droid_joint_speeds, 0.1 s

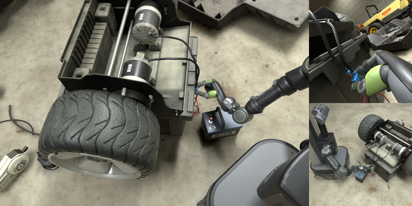R joints 83 54 45 111 -41 71 31, 531 -125 223, 76 61 -22, 65 -75 14, 13, tips 15 29 113, 26 60 112, 8 58 114, -12 48 55, -26 46 51. Torso joints 123. Camera 172 295 1119, 42 -23 -88, -63 -77 -10

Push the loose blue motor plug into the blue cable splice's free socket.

[0.00, 0.01, 0.00, 0.09, 0.04, 0.03, -0.03, 1.00, 0.000, 0.000, 0.000, 0.000, 0.000, 0.000, 0.000, 0.000, 0.000, 0.000, 0.000, 0.000, 0.000, 0.000, 0.000, 0.000]
